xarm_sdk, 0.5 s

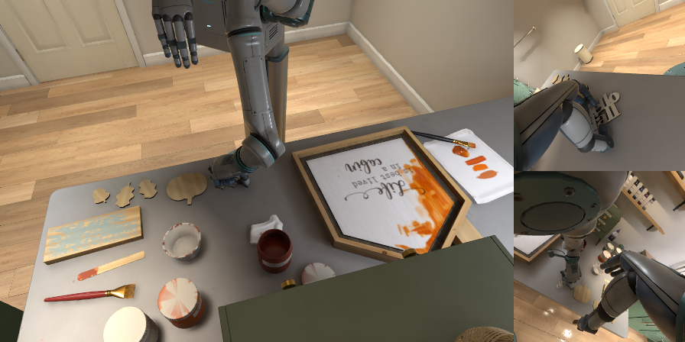R 415 119 330, 0 0 -100, 78 63 0, 93, tips 15 -10 122, 21 103 119, 4 105 123, -13 105 119, -28 101 98. L 489 226 -3, -1 0 -100, -15 99 0, 17, tips 17 -22 105, 17 -74 104, 6 -35 84, -9 -31 76, -18 -32 68. Camera 893 563 673, -54 -34 -77, -48 88 -4
right.set_servo_cartesian([415.3, 119.1, 329.9, 180.0, 0.0, 129.0])
right.set_gripper_position(850)
right.move_thumb(14.8, -9.7, 122.0)
right.move_index(21.3, 103.4, 119.1)
right.move_middle(3.9, 105.1, 122.9)
right.move_ring(-12.6, 105.4, 119.5)
right.move_little(-28.4, 101.5, 98.4)
left.set_servo_cartesian([489.0, 226.0, -3.1, -179.9, -0.8, -171.4])
left.set_gripper_position(158)
left.move_thumb(16.7, -22.0, 105.0)
left.move_index(16.8, -73.9, 104.3)
left.move_middle(6.5, -34.8, 83.7)
left.move_ring(-8.5, -30.5, 75.5)
left.move_little(-17.9, -31.6, 67.6)

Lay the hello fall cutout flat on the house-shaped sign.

right.set_servo_cartesian([415.7, 119.4, 329.7, 180.0, 0.0, 129.0])
left.set_servo_cartesian([488.4, 227.1, 11.5, -180.2, -0.8, -171.5])
left.set_gripper_position(8)
left.move_thumb(16.9, -25.5, 104.7)
left.move_index(17.8, -68.9, 103.8)
left.move_middle(6.5, -32.1, 76.3)
left.move_ring(-8.3, -28.7, 68.7)
left.move_little(-15.8, -31.2, 59.8)
